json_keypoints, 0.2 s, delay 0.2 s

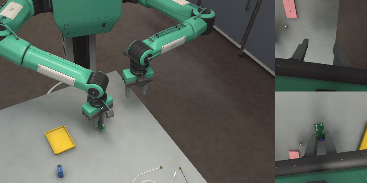R 644 -98 41, 1 2 -100, 38 -92 -1, 19. L 590 73 105, 0 0 -100, 0 100 0, 60. Camera 1401 -311 1030, -63 30 -71, 35 93 9
{"right": {"points": [642.1, -100.4, 160.8, 636.3, -80.1, 41.1, 651.1, -116.0, 40.6]}, "left": {"points": [590.6, 72.9, 224.5, 590.3, 112.9, 104.6, 590.4, 33.1, 104.5]}}

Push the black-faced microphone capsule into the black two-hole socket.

{"right": {"points": [644.3, -156.1, 185.4, 649.4, -114.7, 72.4, 664.7, -127.4, 70.2]}, "left": {"points": [588.6, 52.8, 216.3, 585.6, 75.5, 96.3, 590.7, 29.9, 96.3]}}
